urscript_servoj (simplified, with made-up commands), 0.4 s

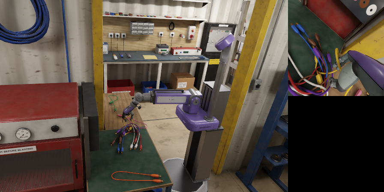R joints 8 90 3 4 -61 -8, 613 -54 111, -13 0 -99, 99 -2 -13, 31, tips 15 24 122, 24 71 123, 6 71 123, -8 31 79, -18 32 71. Torso joints 703. Base. Camera 996 1496 1157, -28 -85 -45, -96 28 8
servoj([0.1398, 1.5731, 0.003, 0.0658, -1.0596, -0.1415])
rq_move(169)
set_thumb([0.015, 0.024, 0.122])
set_index([0.024, 0.071, 0.123])
set_middle([0.006, 0.071, 0.123])
set_ring([-0.008, 0.031, 0.079])
set_little([-0.018, 0.032, 0.071])
set_torso([0.703])
set_base([0.000, 0.000, 0.0000])

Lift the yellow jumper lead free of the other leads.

servoj([0.0989, 1.5783, 0.004, 0.0516, -1.0790, -0.1028])
rq_move(168)
set_index([0.023, 0.071, 0.123])
set_ring([-0.009, 0.031, 0.077])
set_base([0.000, 0.000, -0.0002])
